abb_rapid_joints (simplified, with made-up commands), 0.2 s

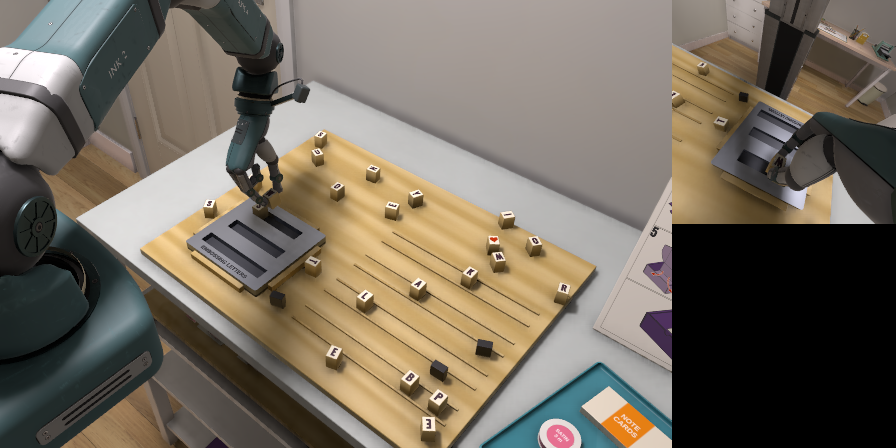R joints -27 71 67 69 -143, 529 198 894, 22 -30 -93, -97 6 -25, 8, tips 15 31 125, 15 64 126, 7 44 69. Torso joints 791. Base. Camera -41 -484 1627, 54 50 -68, 67 -74 -1
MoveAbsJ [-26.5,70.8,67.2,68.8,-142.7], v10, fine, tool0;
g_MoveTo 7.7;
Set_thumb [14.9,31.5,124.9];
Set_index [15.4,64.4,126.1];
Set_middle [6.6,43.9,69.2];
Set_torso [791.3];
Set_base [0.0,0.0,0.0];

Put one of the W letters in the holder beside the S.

MoveAbsJ [-27.3,73.2,65.1,69.8,-146.2], v80, fine, tool0;
g_MoveTo 0.0;
Set_thumb [15.2,37.4,123.6];
Set_index [16.2,58.3,124.7];
Set_middle [6.5,43.8,69.8];
